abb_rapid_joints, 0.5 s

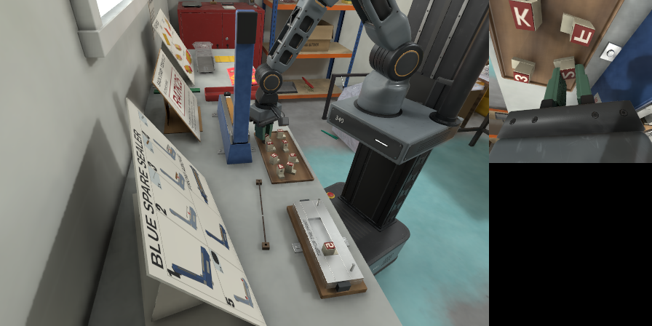R joints 20 36 116 0 28 63, 443 -135 34, 1 0 -100, 99 13 1, 18. Torso joints 483. Base. Camera 924 498 511, -43 -67 -61, -85 52 3
MoveAbsJ [19.5,35.7,115.7,0.4,28.3,62.9], vmax, fine, tool0;
g_MoveTo 17.9;
Set_torso [482.8];
Set_base [0.0,0.0,0.0];

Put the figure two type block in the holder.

MoveAbsJ [18.2,28.8,116.3,0.3,34.5,65.1], vmax, fine, tool0;
g_MoveTo 0.0;
